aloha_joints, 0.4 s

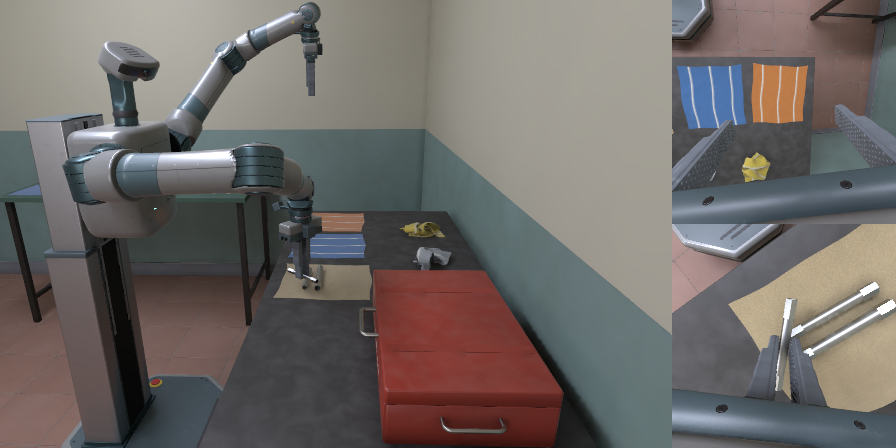R joints 97 18 -112 108 -89 70 -52, 533 -30 59, 0 0 -100, 65 76 -1, 14. L joints 157 45 -138 68 -66 115 -166, 519 547 568, -3 21 -98, -14 97 21, 128. Torso joints 659. Base. Camera 685 -1274 625, -4 95 -31, 100 4 -1
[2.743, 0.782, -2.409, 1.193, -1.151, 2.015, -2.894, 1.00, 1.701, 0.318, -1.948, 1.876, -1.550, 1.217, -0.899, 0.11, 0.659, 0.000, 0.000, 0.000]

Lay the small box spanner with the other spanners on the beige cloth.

[2.742, 0.783, -2.409, 1.194, -1.150, 2.015, -2.894, 1.00, 1.689, 0.250, -1.934, 1.804, -1.536, 1.224, -0.570, 0.00, 0.660, 0.000, 0.000, 0.000]
